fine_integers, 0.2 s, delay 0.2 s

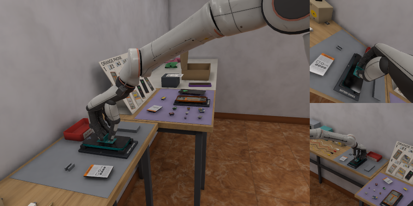R 768 63 53, 3 0 -100, 90 43 2, 9, tips 21 51 176, 30 81 178, 6 80 178, -18 80 173, -39 82 155. Camera 199 419 409, 63 -69 -35, -75 -66 -5
76835,6339,5277,16674,26380,249,861,2105,5075,17644,2965,8111,17794,586,8020,17834,-1763,8026,17290,-3941,8244,15529

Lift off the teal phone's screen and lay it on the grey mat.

76855,6345,5175,16668,26370,266,181,2113,5728,17645,2969,8059,17817,584,7973,17752,-1763,7434,17291,-3940,7695,15529
